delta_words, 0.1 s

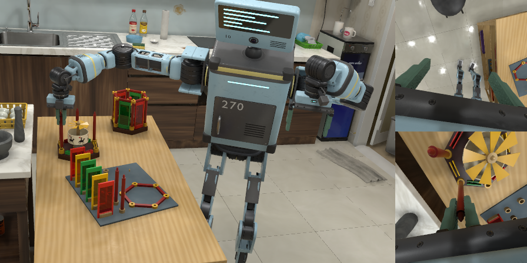R -507 847 1863, 0 100 0, 100 0 9, 13. L 421 566 1380, 0 100 0, -99 0 15, 110. Base. Camera 1025, 5 41 91, 99 -11 0

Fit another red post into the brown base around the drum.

R down 2 tipaway 0 close 6 L right 0 B500500500
